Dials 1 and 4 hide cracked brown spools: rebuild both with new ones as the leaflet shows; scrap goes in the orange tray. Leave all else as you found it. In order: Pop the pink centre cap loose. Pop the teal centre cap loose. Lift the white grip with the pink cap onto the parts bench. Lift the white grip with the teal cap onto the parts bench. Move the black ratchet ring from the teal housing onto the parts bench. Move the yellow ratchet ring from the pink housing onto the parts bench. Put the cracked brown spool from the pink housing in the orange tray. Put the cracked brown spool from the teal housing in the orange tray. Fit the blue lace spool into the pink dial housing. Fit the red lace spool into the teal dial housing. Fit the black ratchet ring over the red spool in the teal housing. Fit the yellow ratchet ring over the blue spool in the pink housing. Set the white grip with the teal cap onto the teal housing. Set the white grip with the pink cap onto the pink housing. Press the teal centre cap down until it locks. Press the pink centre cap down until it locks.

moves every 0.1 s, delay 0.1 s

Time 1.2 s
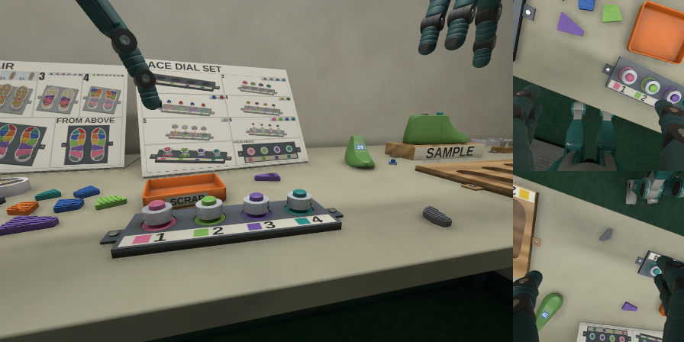C514 R557478325500600500417500444126t500425646i512574647m488574647e616428278 L451492301500600500583500556126t500575645i512426647m488426647e399451252 E466515

hold
R500496499e498489493 L500495500
R501487499501500501500e493468484 L500486500501500501500e503489497
R501478499e492454481 L501476499502500501500e506479494
R501473498501500501500e492452484 L501472498e507473491
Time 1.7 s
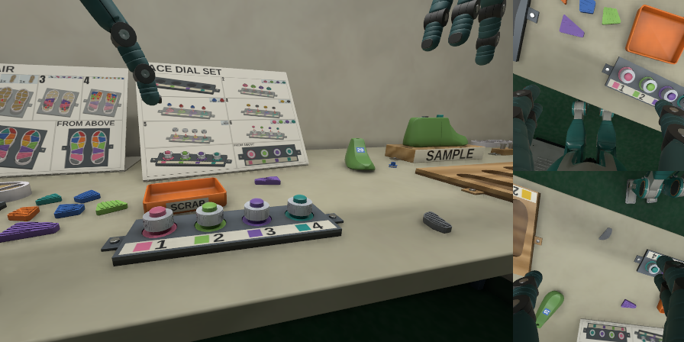C514 R558477324499600501417500444126t500425646i512574647m488574647e615426274 L452491300499600501583501556126t500575645i512426647m488426647e400452251 E466515

R501474499501500500500e493457489 L500474499e509473491
R500479501e495463495 L500480501e509477490
R499489502499500500500e497470503 L500490501e510482489
R499499502498500499500e495480505 L499502501498500499500e506494494
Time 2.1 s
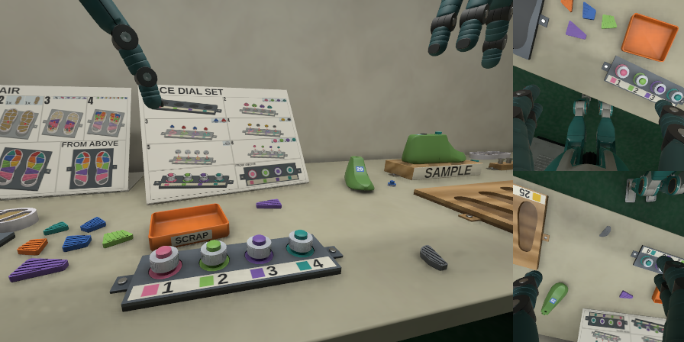C514 R559479323499600502417500444126t500425646i512574647m488574647e613420268 L453493299499600501583500556126t500575645i512426647m488426647e404453246 E466515

R499504502e494491503 L499507501
L499506501
hold
hold
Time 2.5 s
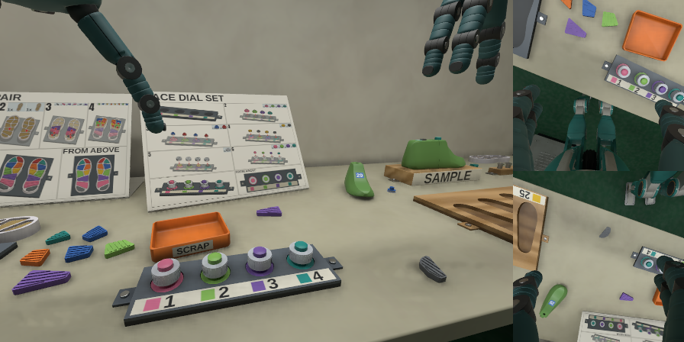C514 R558483323500600500417500444126t500425646i512574647m488574647e611417270 L452498299500600499583501556126t500575645i512426647m488426647e406455244 E466515

R501499499 E501500
E515502
E541505
E575509
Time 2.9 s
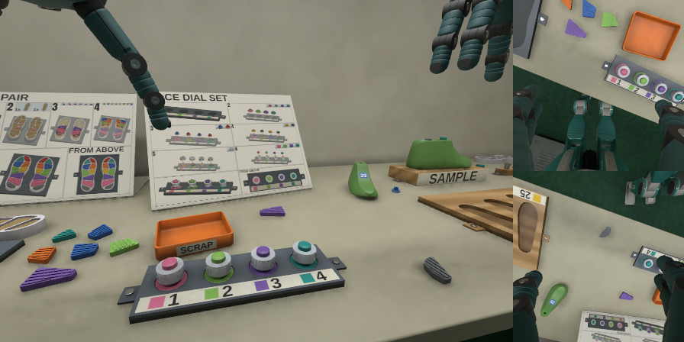C515 R562483321500600501415500447126t500425646i512574647m488574647e612417266 L455498301500600500584501554126t500575645i512426647m488426647e407454247 E468515

E606512
E629515
E639516
E634516
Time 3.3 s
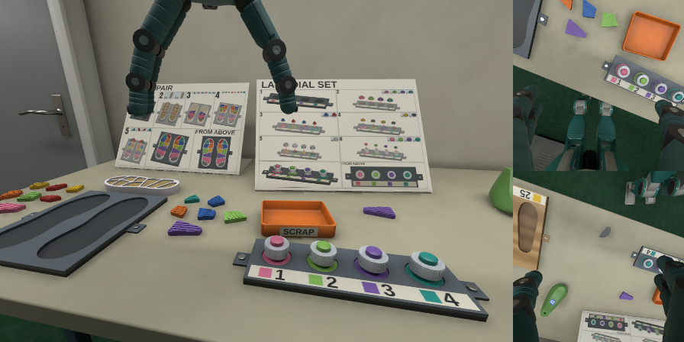C518 R596482283500600501401500490126t500425646i512574647m488574647e617416211 L491496311499600500599501511126t500575645i512426647m488426647e424453285 E494518

E616514
E587511
E551506
hold
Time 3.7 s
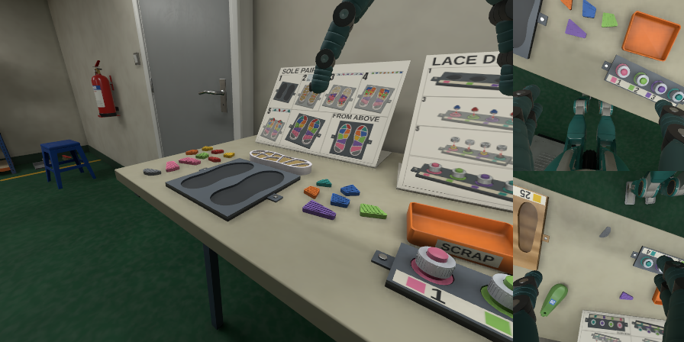C521 R610480230500600501407500537126t500425646i512574647m488574647e595415157 L530495304499600500593501463126t500575645i512426647m488426647e459452312 E522522

hold
hold
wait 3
E498500
E483500
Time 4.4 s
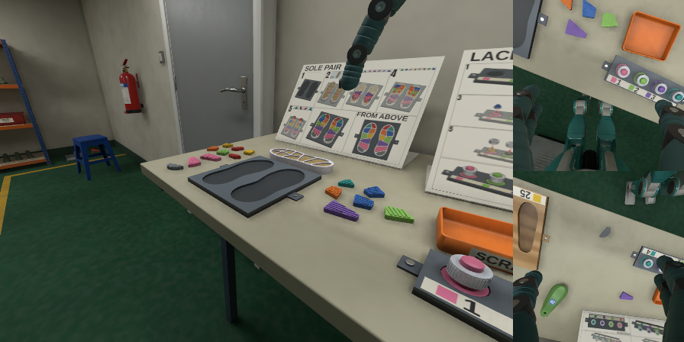C521 R610480224500600501409500542126t500425646i512574647m488574647e591414152 L534495303499600500591501458126t500575645i512426647m488426647e463452314 E525522

E457500
E425500
E394500
E370500
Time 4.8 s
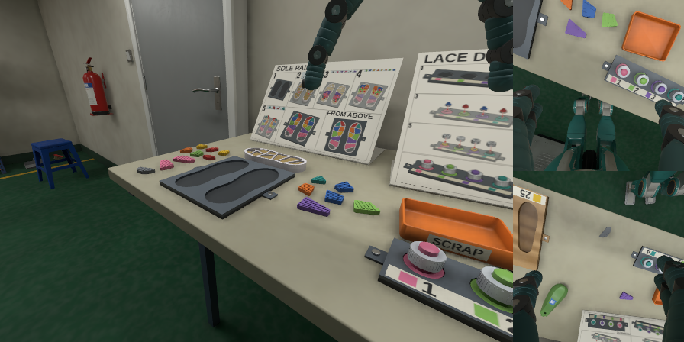C521 R609480242500600501404500528126t500425646i512574647m488574647e602414167 L523495308499600500596501473126t500575645i512426647m488426647e450452308 E516522

E354500
E348500
E352500
E367500
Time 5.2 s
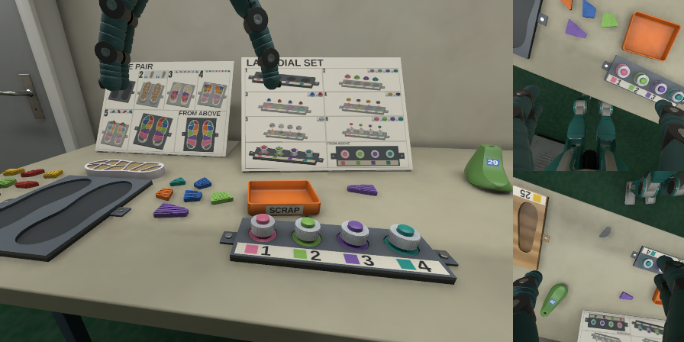C521 R582480303500600501405500469126t500425646i512574647m488574647e618414237 L473495309499600500595501532126t500575645i512426647m488426647e414452268 E482522

E391500
E423500
E456500
hold
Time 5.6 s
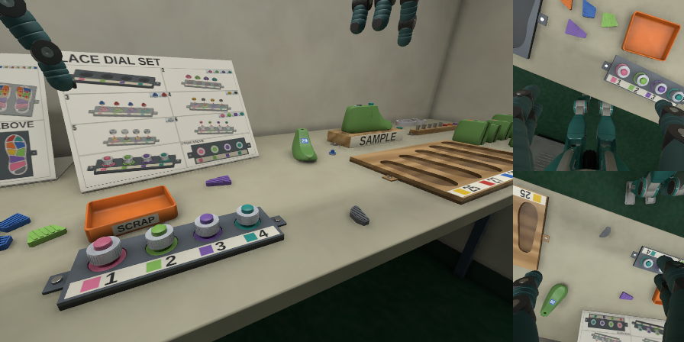C521 R534480336499600501433500426126t500425646i512574647m488574647e598414296 L437495287500600500567501574126t500575645i512426647m488426647e405452222 E452522

hold
hold
hold
hold
hold
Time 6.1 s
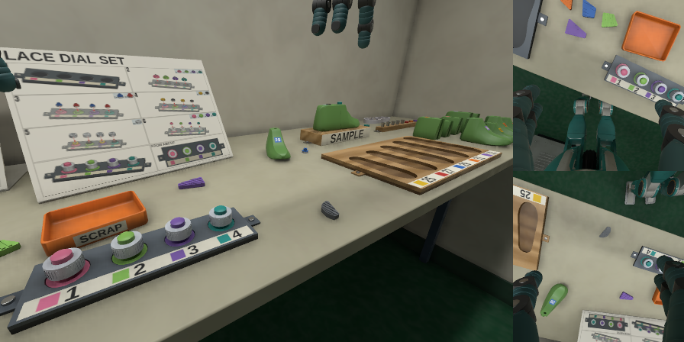C521 R526480338499600500438500421126t500425646i512574647m488574647e593414303 L433495283500600500561501579126t500575645i512426647m488426647e405452216 E448522

B500500498
B500499487
B500497470
B499495454
B499494443
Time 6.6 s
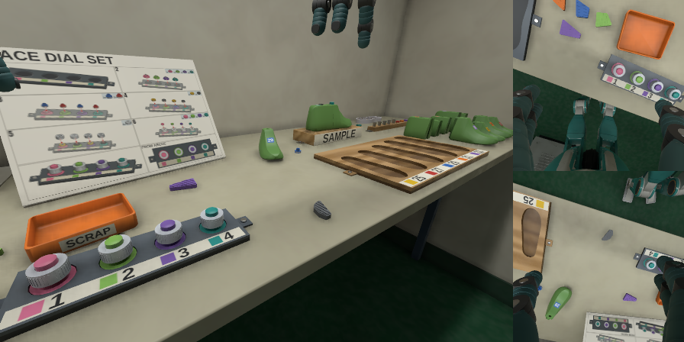C521 R526480338499600501438500421126t500425646i512574647m488574647e593414303 L433495283500600500561500579126t500575645i512426647m488426647e406452216 E448522

B499494439
B499495441
B499496450
B499497464
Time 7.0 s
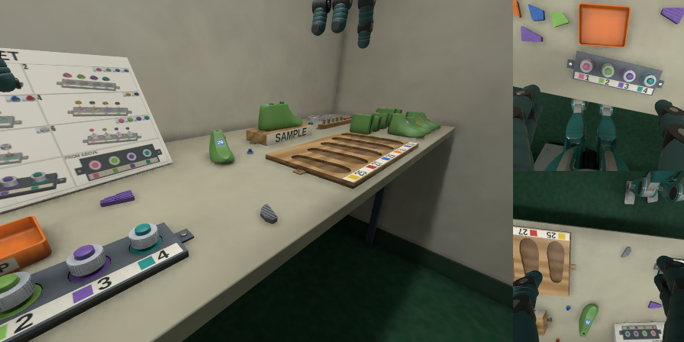C521 R526480338499600500438500421126t500425646i512574647m488574647e593414303 L433495283500600499561501579126t500575645i512426647m488426647e405452216 E448522

B499498482
hold
hold
hold
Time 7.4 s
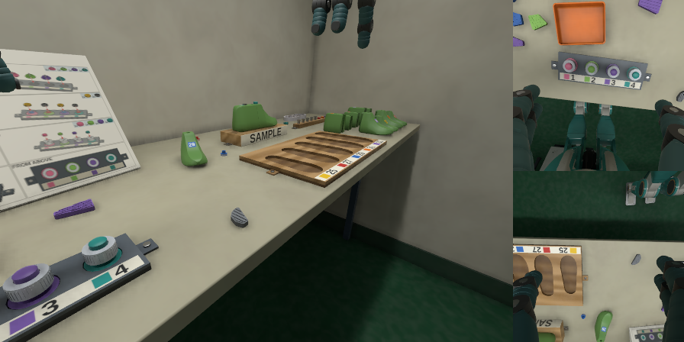C521 R526480338499600500438500421126t500425646i512574647m488574647e592414303 L433495283500600499561501579126t500575645i512426647m488426647e405452216 E448522

hold
hold
hold
hold
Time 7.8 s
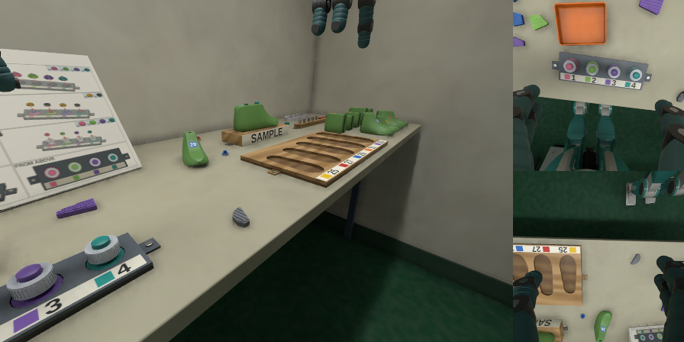C521 R526480338499600501438500421126t500425646i512574647m488574647e593414303 L433495283500600500561501579126t500575645i512426647m488426647e405452216 E448522

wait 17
R498501499499499501500
R494502498498498503500
R490504496497497505500
R485505494496495508500e501503503
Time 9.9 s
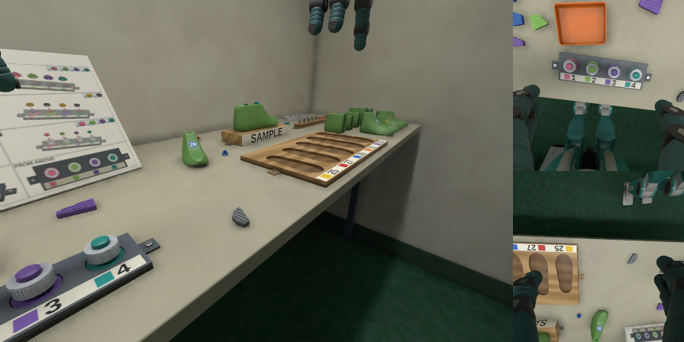C521 R524481338496600498440497420126t500425646i512574647m488574647e593415304 L433495283500600500561501579126t500575645i512426647m488426647e405452216 E448522

R480506491495493511500e501504504
R475507489494492513500e502507507
R470506487493491516500e502510510
R466504485493490519500e502511511
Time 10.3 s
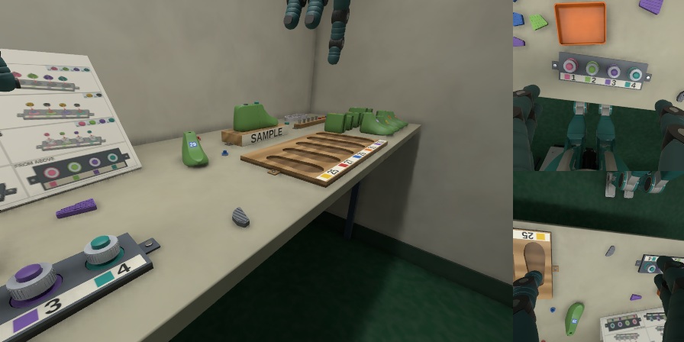C521 R514484333480597489451480415126t500425646i512574647m488574647e593417307 L433495283500600500561501579126t500575645i512426647m488426647e405452216 E448522

R463501484493490521500e502512512
R460498484492491524500e501514514
R457495484492492526500e500516515
R455491485493493527500e499517516
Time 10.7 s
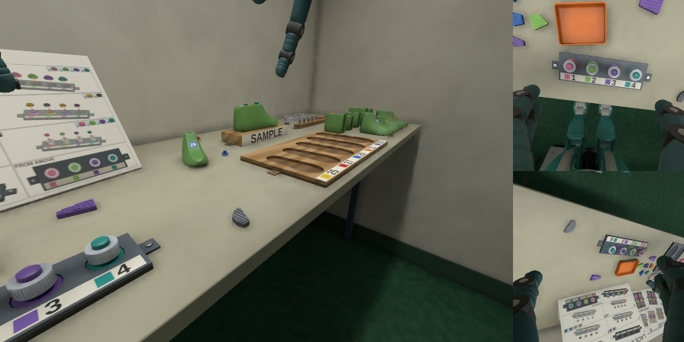C521 R497483326452584473474458413126t500425646i512574647m488574647e594423312 L433495283500600500561501579126t500575645i512426647m488426647e405452216 E448522

R455487487494496528500e497518517
R456484491495499528500e497518517
R457483495496502528500e495520518
R458484500496505526500e492521519
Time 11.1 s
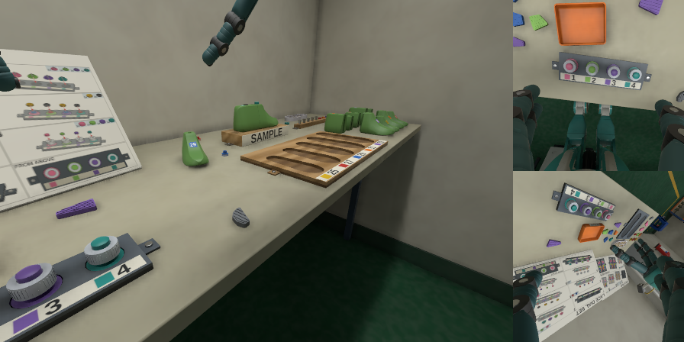C521 R477477320425555464499445416126t500425646i512574647m488574647e592431320 L433495283500600500561501579126t500575645i512426647m488426647e406452216 E448522

R461487505497508523500
R464492510498512520500
R467498514499514516500
R470504517502516510500
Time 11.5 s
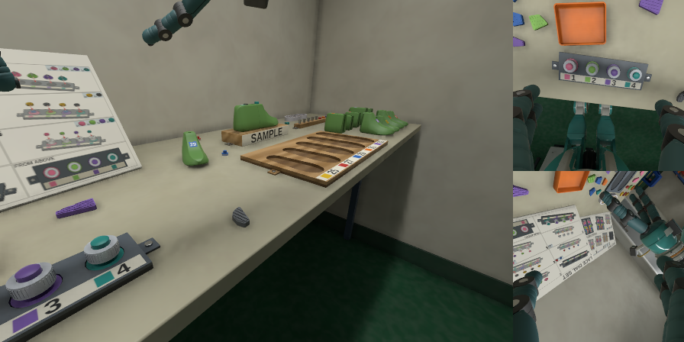C521 R460471323407526474506443418126t500425646i512574647m488574647e588440328 L433495283500600500561501579126t500575645i512426647m488426647e405452216 E448522

R474510521505517505500
R478512523509517500500e483515514
R483514523513515496500e482512512
R489517523516513491500e484513511
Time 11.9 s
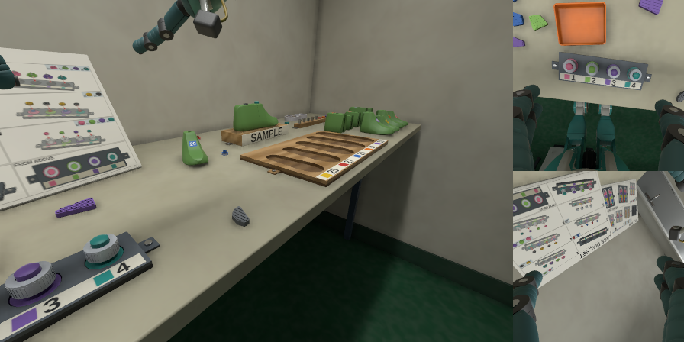C521 R449475333402522499489450414126t500425646i512574647m488574647e581448335 L433494283500600499561501579126t500575645i512426647m488426647e405451216 E448522

R494515521516511488500e486508509
R498519517516508484500e486508508
R500523512516504481500e485509508
R503521508515501480500e486505506
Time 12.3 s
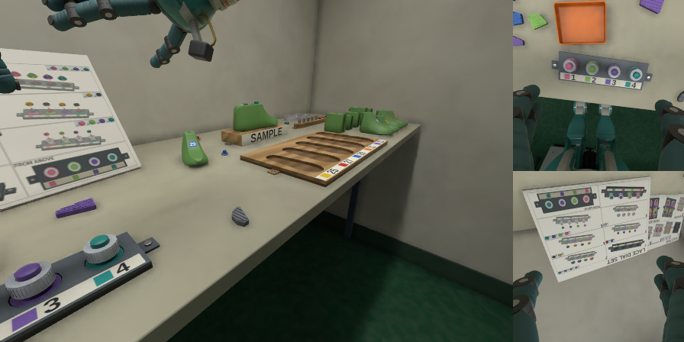C521 R447484342410539520469477408126t500425646i512574647m488574647e574453340 L433495283500600499561501579126t500575645i512426647m488426647e405452216 E448522

R507523502513498478500e484502505
R510526497512494475500e486505506
R512524493511491475500e485504505
R514523489509488475500e485502504
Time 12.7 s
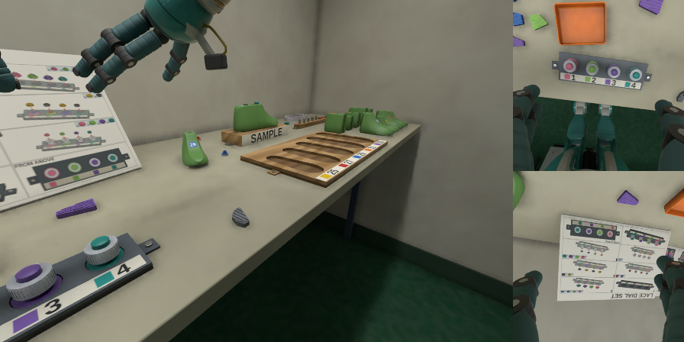C521 R451495342426562525472506404126t500425646i512574647m488574647e568455342 L433495283500600500561501579126t500575645i512426647m488426647e405452216 E448522

R516520485508485475500e485502504
R518518482507483475500e484503504
R519518481505482476500e485503504
R519511481503480478500e487502503
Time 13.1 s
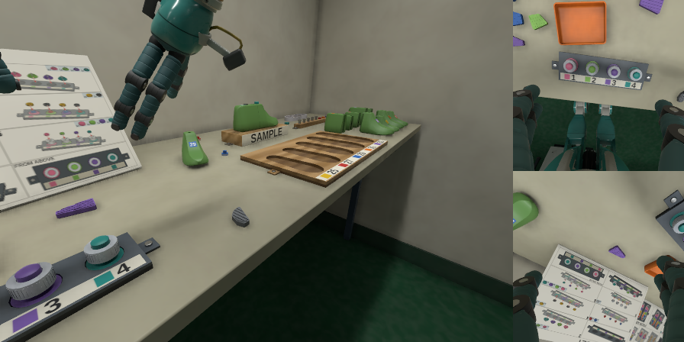C521 R458504335448583520501523403126t500425646i512574647m488574647e562456344 L433495283500600499561501579126t500575645i512426647m488426647e405452216 E448522

R520510481502480478500e486501503
R520507481501480480500e487500502
R519505482500480482500
R518503484499481484500
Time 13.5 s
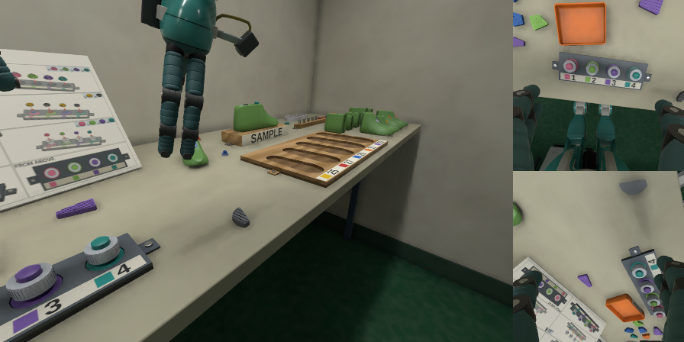C521 R468509326472595510537520409126t500425646i512574647m488574647e556457345 L433495283500600500561501579126t500575645i512426647m488426647e406452216 E448522

R517501486498482486500
R516499488498484488500
R514499489498486490500
R512499491498488491500
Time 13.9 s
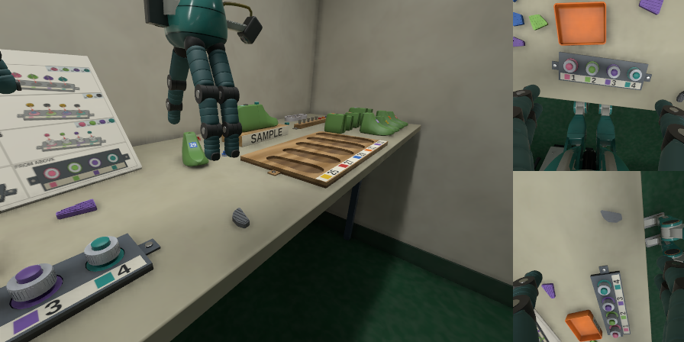C521 R476509320490599503562509422126t500425646i512574647m488574647e552456345 L433495283500600499561501579126t500575645i512426647m488426647e406452216 E448522

R509499493499490493500
R506498495499492495500
R505499497499495496500
hold
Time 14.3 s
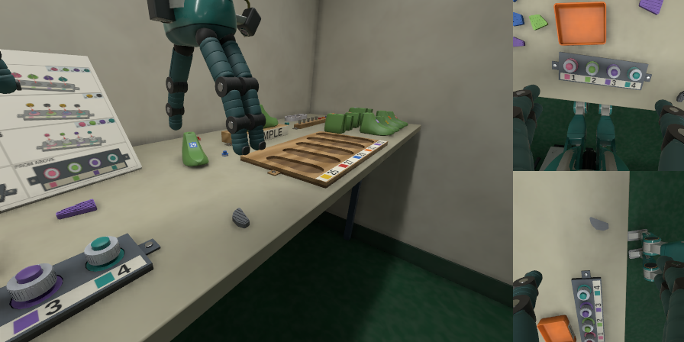C521 R480509317499600500573501432126t500425646i512574647m488574647e550456345 L433495283500600500561501579126t500575645i512426647m488426647e406452216 E448522

hold
R500500500500500500500
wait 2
R497501498t500507500i500494500m500494500 L499503499500492500500t500493500i500507500m500507500
R494503497t500512500i500488500m500488500 L497506497500485500500t500488500i500512500m500512500
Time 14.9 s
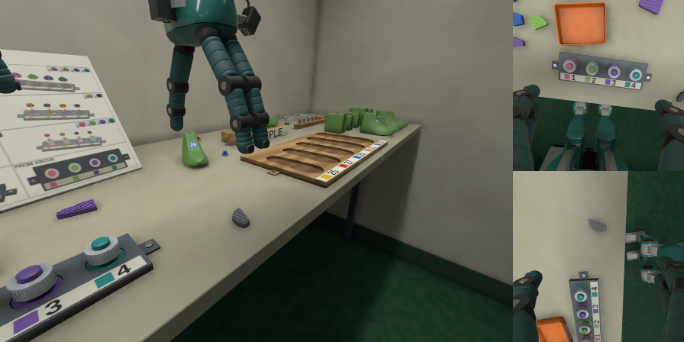C521 R480509317500600500574500433126t500425646i512573647m488573647e550456345 L433495283500600500560501580126t500575646i512426647m488426647e406452216 E448522

R491506496t500511500i500489500m500489500 L496509496500483500500t500489500i500511500m500511500
R490507495t500509499i500490499m500490499 L495511496500482500500t500491500i500511500m500511500
R488507494t500507500i500489500m500489500 L495513495500482500500t500493500i500511500m500511500
R487508494t500506500i500489500m500489500 L494514494500482500500t500494500i500511500m500511500
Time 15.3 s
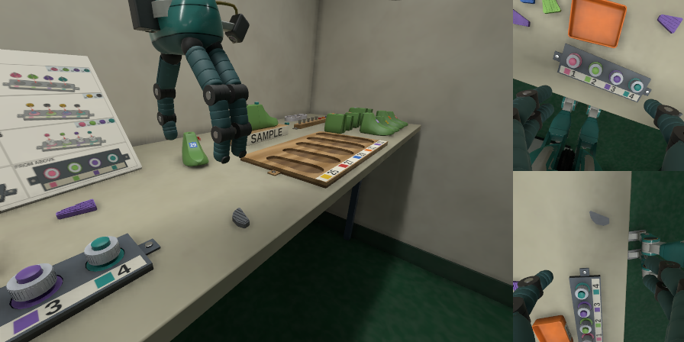C521 R476512315500600500574500433102t500439646i512559647m488559647e545458345 L431500281500600499537501593103t500561646i512441647m488441647e404454214 E448522

R485509494t500506500i500488500m500488500 L494515494500482500500t500494500i500511500m500511500
R485510493t500506499i500489497m500489497 L493517493500483500500t500494499i500511497m500511497
R484510493t500507500i500490495m500490495 L493517493500483500500t500493499i500510494m500510494
R484510493t500508500 L493517493500482499500t500492499i500505496m500505496
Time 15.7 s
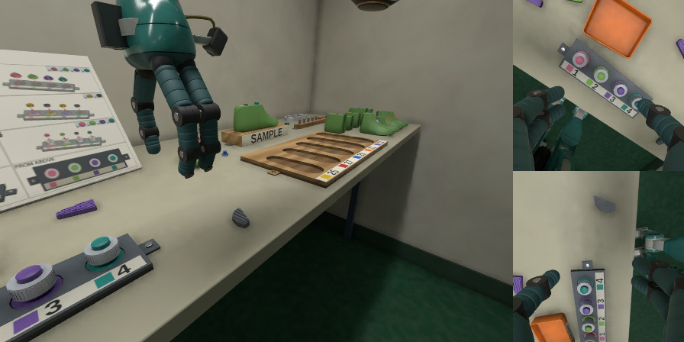C521 R470516312500600500574500433080t500447645i512544645m488544645e538462345 L428507278499600499511501599080t500553646i512456645m488456645e402457211 E448522

R484510492t500509497i500498497m500498497 L493517493500482500500t500491497i500502497m500502497
R484510492t500506497i500500499m500500499 L493518493500483500500t500494497i500501500m500501500
R484510493t500503501i500495499m500495499 L493517493500483500500t500497501i500506499m500506499
R484510493t500501498i500500499m500500499 L493517493500482500500t500498499i500500499m500500499
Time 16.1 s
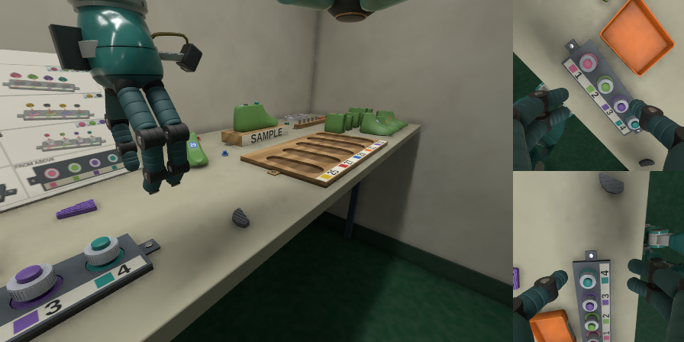C521 R463520309500600500574500433067t500456643i512540642m488540642e529465344 L425514275500600500484500599067t500544643i512460642m488460642e399461207 E448522

R485510492t500507498i500497500m500497500 L493517493500482500500t500497497
R485510493t500514496i500494499m500494499 L493517493500483500500
R486509494t500500497i500502500m500502500 L493515494500483500500i500499500m500499500
R487508494500499500500 L494513494500482500500
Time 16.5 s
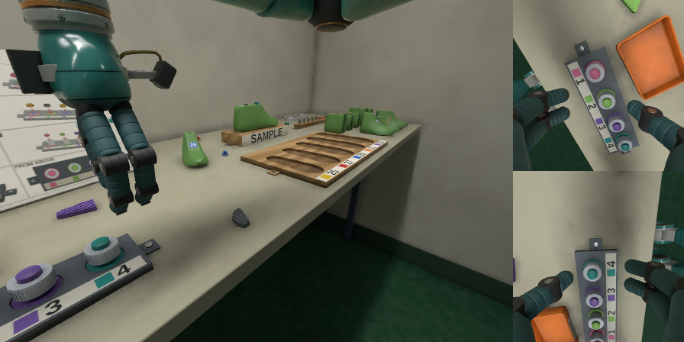C521 R456525305500600500574500433053t500465641i512535641m488535641e522469342 L422522272500600499458500591064t500541641i512460641m488460641e398465203 E448522

R489507495 L496512495500482500500
R491506495 L496510496501482500500
R493505496 L497508497500483500500
R494504497 L497506497500484500500
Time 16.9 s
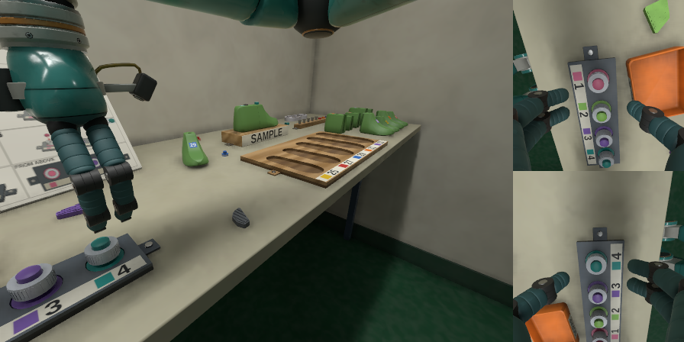C521 R451527303501600500574499433064t500459640i512540641m488540641e517471341 L420527270500600500435500576063t500541640i512460641m488460641e396467200 E448522

R496502499 L498504499500490500500
hold
L501500500
hold
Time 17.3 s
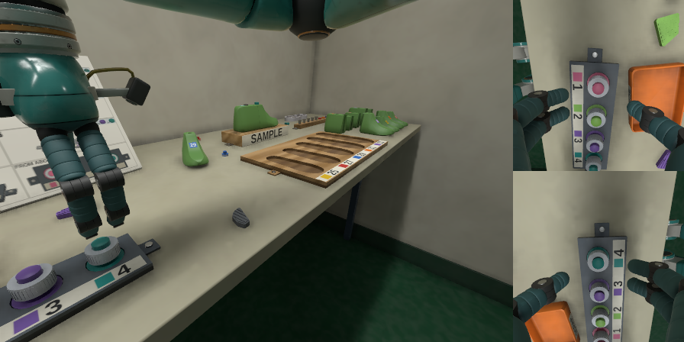C521 R450528303501600500574499433064t500459640i512540641m488540641e515472340 L419528269500600500426500567063t500541640i512460641m488460641e396468199 E448522

Rt500502498i500496494m500496494 L500500500500501500500t500498497i500505494m500505494
R500501500t500509493i500488490m500488490 L499501500500508500500t500492493i500512490m500512490
R500502500t500512490i500488491m500488491 L499502500500515500500t500489490i500512491m500512491
R500502500500501500500i500495495m500495495 L500503499500519500500i500505495m500505495
